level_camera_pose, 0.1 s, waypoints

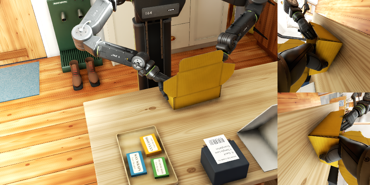R 71 874 1063, 12 75 -65, 97 4 22, 5, tips 12 33 104, 17 50 104, 3 51 104, -11 51 102, -23 51 91. L 275 865 1129, 15 86 -49, 96 -1 28, 17, tips 13 -34 103, 18 -65 105, 3 -63 105, -11 -60 102, -23 -63 92. Base. Camera 896, -4 62 79, 100 7 0
R518718516512575435597504522005t500500500i500500500m500500500r500500500l500500500 L569716532515586451596499528017t500500500i500500500m500500500r500500500l500500500 B500500500

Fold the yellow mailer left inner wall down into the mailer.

R518720515513574434597503522000t504520491i501495498m501497500r500497499l500499500 L569717532514589456596499528000t506466477i499522494m501513497r501507498l500503500
